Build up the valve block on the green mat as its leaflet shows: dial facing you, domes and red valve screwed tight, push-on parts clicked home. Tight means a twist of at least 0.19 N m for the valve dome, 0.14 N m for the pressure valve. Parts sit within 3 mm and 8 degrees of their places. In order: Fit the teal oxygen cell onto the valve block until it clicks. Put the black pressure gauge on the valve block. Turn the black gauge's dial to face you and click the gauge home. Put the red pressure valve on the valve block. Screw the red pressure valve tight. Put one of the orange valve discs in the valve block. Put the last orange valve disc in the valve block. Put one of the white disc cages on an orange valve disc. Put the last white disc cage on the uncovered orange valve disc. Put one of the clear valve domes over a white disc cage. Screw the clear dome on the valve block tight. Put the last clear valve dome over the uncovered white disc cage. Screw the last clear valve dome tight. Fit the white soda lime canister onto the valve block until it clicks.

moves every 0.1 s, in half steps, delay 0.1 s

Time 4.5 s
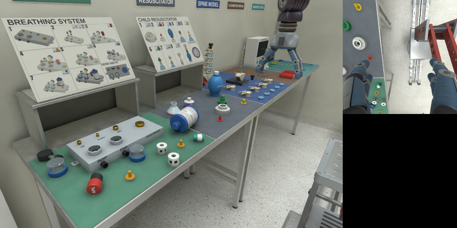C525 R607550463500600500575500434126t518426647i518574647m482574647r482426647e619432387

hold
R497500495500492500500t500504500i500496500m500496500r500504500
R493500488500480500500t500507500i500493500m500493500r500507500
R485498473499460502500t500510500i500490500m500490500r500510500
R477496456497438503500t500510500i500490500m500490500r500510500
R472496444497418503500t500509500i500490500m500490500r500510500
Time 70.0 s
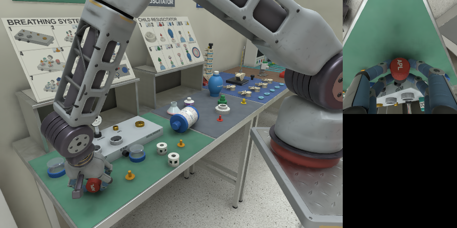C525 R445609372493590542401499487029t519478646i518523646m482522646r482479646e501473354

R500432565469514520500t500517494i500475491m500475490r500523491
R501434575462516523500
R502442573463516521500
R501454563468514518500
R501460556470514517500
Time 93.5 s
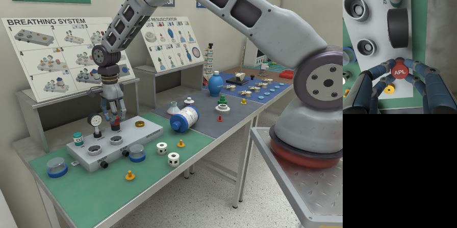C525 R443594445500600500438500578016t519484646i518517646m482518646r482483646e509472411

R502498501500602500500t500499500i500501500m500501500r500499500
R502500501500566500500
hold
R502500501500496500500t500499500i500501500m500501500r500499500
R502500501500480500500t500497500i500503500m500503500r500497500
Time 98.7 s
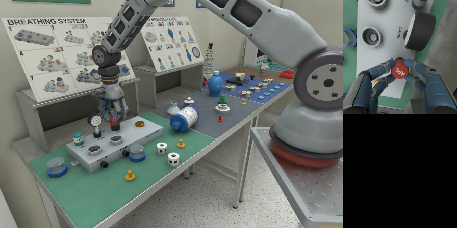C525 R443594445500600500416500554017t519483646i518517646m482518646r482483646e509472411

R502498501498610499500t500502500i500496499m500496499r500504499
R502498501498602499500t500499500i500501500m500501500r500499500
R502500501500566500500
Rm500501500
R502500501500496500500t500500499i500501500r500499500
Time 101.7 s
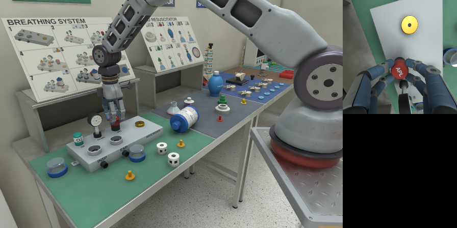C525 R443594445500600500559500419021t519481647i518518647m482520647r482480647e509472411

Rt500506497i500488495m500486496r500515495
Rt500507497i500487495m500486496
R500500500500506500500i500489496
R500500500500540500500
R500500500500578500500
R500500500498596499500
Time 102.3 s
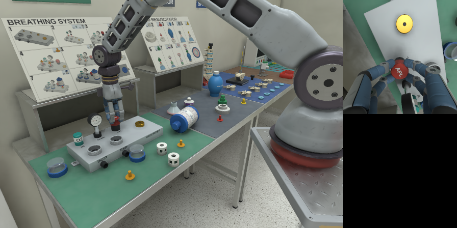C525 R443594445500600500543500410017t519483646i518516646m482518646r482481647e509472411

R500500500498600499500i500489496m500487496r500515495
R499500502500600500500m500488496r500514495
R500500500500600500500t499506498i500488496m500486496r500515495
R500500500500602500500t499507498i500486495m500484495r500517494
R499500502498602499500t499509497i500484494m500482494r500518493
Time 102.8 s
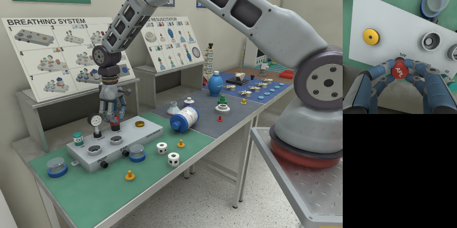C525 R443594445500600500447500415017t519483646i518516646m482518646r482482647e509472411

R499500502498600499500m500482493
R499500502500600500500t500508497i500485494
R500500500500600500500
R502500501500602500500
R501500502498602499500
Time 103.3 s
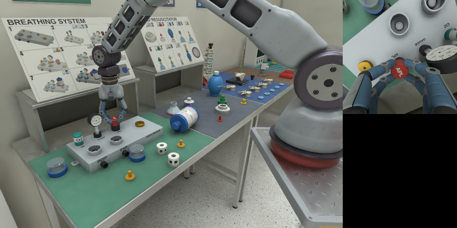C525 R443594445500600500402500480016t519484646i518516646m482518646r482482647e509472411

R501500502498596499500
R502498501500576500500
R502498501500554500500
R502500501500540500500
R502498501500538500500
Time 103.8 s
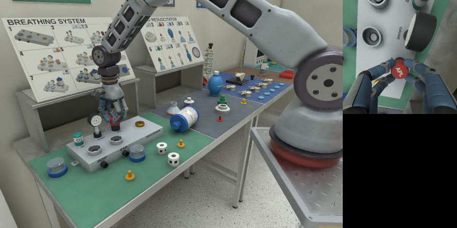C525 R443594445500600500412500547016t519484646i518516646m482518646r482482647e509472411

R502498501500538500500
R502498501498538499500
R504498501498538499500
R504498501500538500500
R502498501500538500500
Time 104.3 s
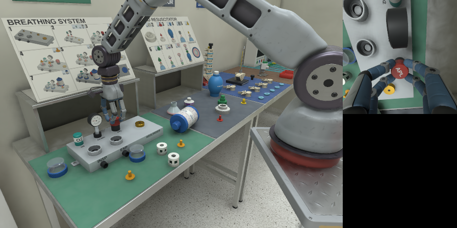C525 R443594445500600500433500574016t519484646i518516646m482518646r482482646e509473411

R502498501500538500500
R502498501500530500500
R502498501500520500500
R502498501500514500500
R500500500500500500500
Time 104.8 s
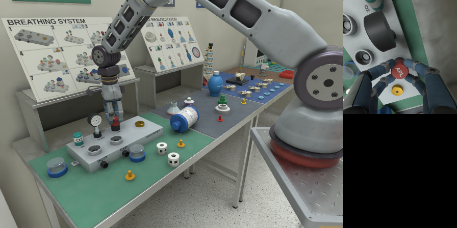C525 R443595445500600500454500589016t519484646i518516646m482518646r482482646e509472411

hold
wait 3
Rm500485495r500516494
R502500499500498500500t500504499i500493498m500492498r500508498
R502500499500496500500t500499500i500500501m500499500r500501500
Ri500501500m500501500r500499500
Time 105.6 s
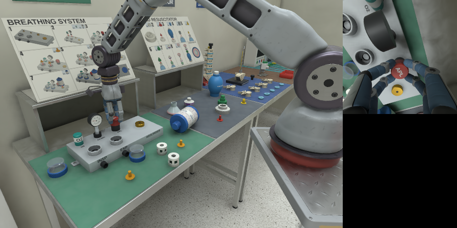C525 R443595445500600500452500588016t519484646i518516646m482518646r482482647e509472411

Rt500499500
Rt500499500i500500499m500500499r500499499
R500500500t500498500i500501500m500501500r500498500
Rt500494500i500505500m500505500r500494500
Rt499489500i500510499m500509500r500492500
Rt499492501i500511500m500509500
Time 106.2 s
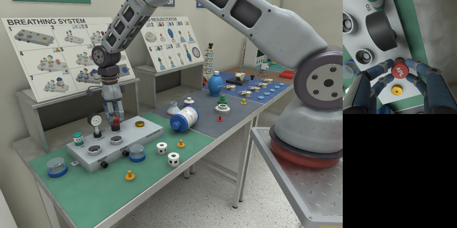C525 R443594445500600500451500587026t519479646i518521647m482522647r482477647e509472411

R504492501t499496501i500506500m500504500r500497500
R510482501500496500500t500501500i500499500m500498500r500502500
R528470496500484500500t500505500i500493500m500494500r500505500
R548466491500466500500t500505500i500490500m500495500r500505500
R573468485500448500500t500505500i500499500m500495500r500505500
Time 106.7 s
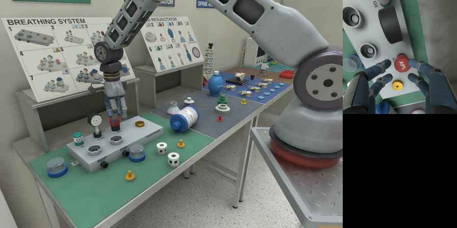C525 R447590444500600500445500583034t518475646i518525646m482525647r482476647e511469410

R592478484500436500500t500505500i500503500m500495500r500505500
R603486481500428500500t500502499i500497499m500497499r500503499
R607492481501426498500t500511496i500480494m500484494r500516494
R605498480501426498500t500501500i500498500m500498500r500501500
R605502482501426498500i500500501
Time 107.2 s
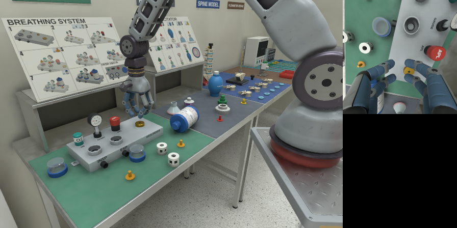C525 R472586440499600500407499537013t518485644i518514644m482514644r482487644e525453408

R601512481501426498500i500506503
R599524482501430498500
R590542484499436498500
R583554486499442498500
R568560488500452500500
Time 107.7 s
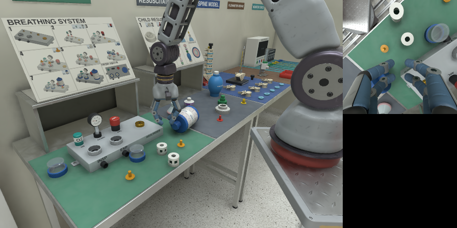C525 R497592435500600500403500475021t518481646i518519647m482518646r482482646e535446408

R553558490500462500500
R533546493500476500500
R518528497500488500500
R506512500
R500506500501498498500
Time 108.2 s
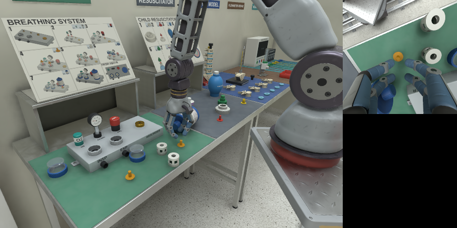C525 R507603433500600500412499452021t518481646i518519647m482518646r482482646e533451414

hold
hold
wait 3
R502506501
R504512501t500501500i500498500m500499500r500501500
R504524501t500504500i500495500m500496500r500504500
